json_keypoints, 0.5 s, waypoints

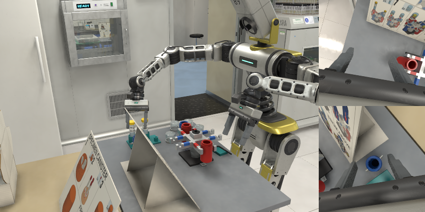R 593 -160 145, 22 44 -87, 90 -44 0, 70. L 364 262 232, 42 2 -91, 6 -100 0, 80. Base. Camera 959 1025 722, -35 -86 -36, -92 39 -3
{"right": {"points": [566.4, -212.4, 249.1, 552.1, -139.7, 144.5, 632.9, -179.6, 144.5]}, "left": {"points": [313.8, 259.8, 341.5, 366.5, 212.4, 232.4, 360.7, 312.6, 232.2]}, "base": [0.0, 0.0, 0.000]}

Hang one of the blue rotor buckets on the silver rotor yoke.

{"right": {"points": [565.9, -211.1, 195.8, 551.9, -139.2, 90.7, 632.3, -179.7, 90.8]}, "base": [0.1, 0.2, 0.000]}
